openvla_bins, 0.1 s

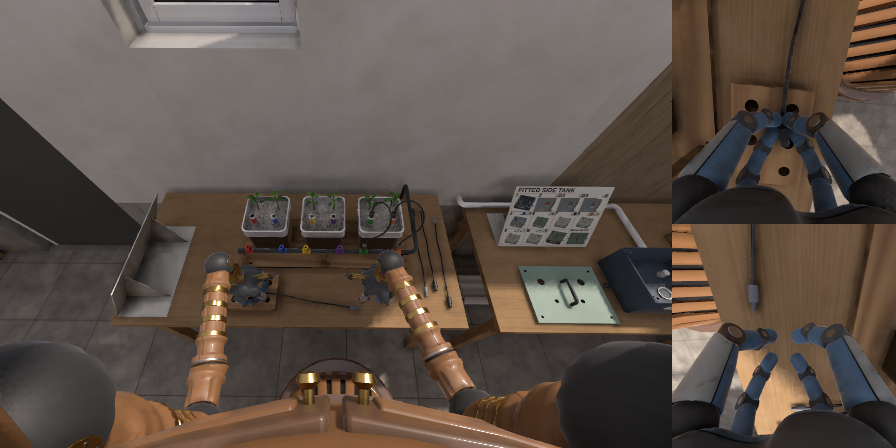R 146 268 1090, -6 53 85, 76 -52 38, 37, tips 0 -28 179, 28 0 179, 0 29 179, -28 0 179. L -288 268 1076, 23 51 83, 76 45 -48, 14, tips 0 10 180, 14 -4 179, 1 -23 178, -20 3 177. Base. Head 0 57. Camera 1116, 0 -54 -84

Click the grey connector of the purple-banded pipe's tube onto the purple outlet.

128 128 128 128 128 128 48 128 128 128 128 128 128 128 128 128 128 128 128 128 128 128 128 128 128 1 128 128 128 128 128 128 128 128 128 128 128 128 128 128 128 128 128
